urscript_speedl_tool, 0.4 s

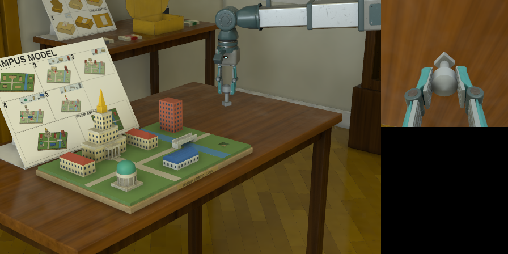R 116 556 1958, 0 100 0, -95 0 32, 28. Base. Camera 646, 0 33 94, 100 0 0

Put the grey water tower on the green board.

speedl(in_tool([0.230, -0.051, -0.012, 0.00, -0.02, -0.30]), a=5)
rq_move(205)
set_base([0.000, 0.000, 0.000])
